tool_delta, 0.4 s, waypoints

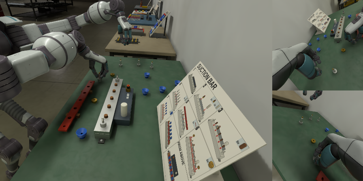R -208 454 862, 0 100 0, 95 1 30, 3, tips 22 44 152, 34 67 154, 9 68 154. L -68 312 1130, 0 100 1, -66 -1 75, 19, tips 22 -38 153, 34 -78 155, 9 -78 155. Base. Camera 497, 3 54 84, 100 -5 0

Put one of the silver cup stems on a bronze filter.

R497500496500500500497t501507498i499497499m500498499 L500500500500500500499t500500500i500500500m500499500 B500500500
